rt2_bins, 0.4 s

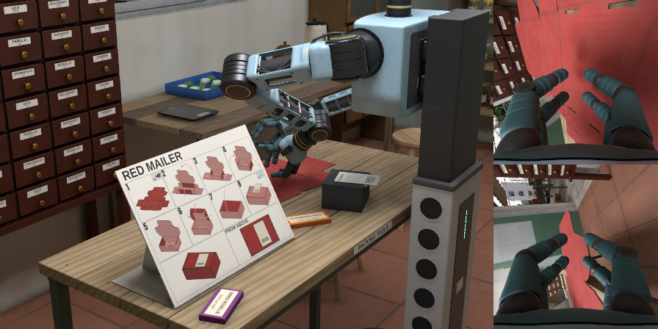R 617 -182 40, 58 73 -37, -24 -28 -93, 20, tips 19 -18 131, 19 18 131, -19 18 131, -19 -18 131. L 402 34 45, 70 -7 -71, -71 8 -70, 19, tips 19 18 131, 19 -18 131, -19 -18 131, -19 18 131. Base. Camera -692 1664 739, 56 -76 -33, -81 -59 -1

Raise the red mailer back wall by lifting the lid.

0 130 147 112 126 128 131 210 128 128 128 128 128 128 128 128 128 128 128 128 125 129 114 127 127 125 210 128 128 128 128 128 128 128 128 128 128 128 128 128 128 128
